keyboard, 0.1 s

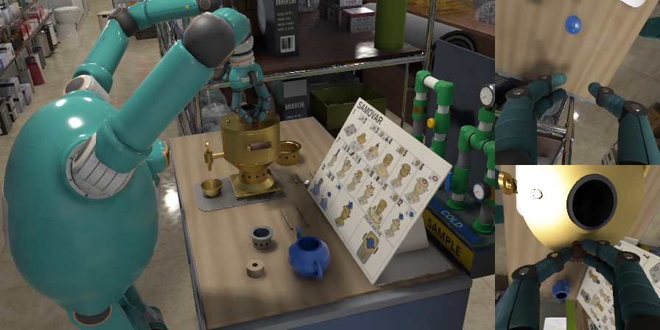R -14 467 1166, 12 99 6, 85 -14 50, 13, tips 0 -16 145, 12 13 146, -12 15 146. L -130 455 1497, 0 100 0, -86 0 -51, 30, tips 0 24 146, 12 -23 147, -12 -23 146. Base. Camera 727, -3 46 89, 100 7 0

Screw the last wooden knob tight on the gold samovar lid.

R> e12 x13
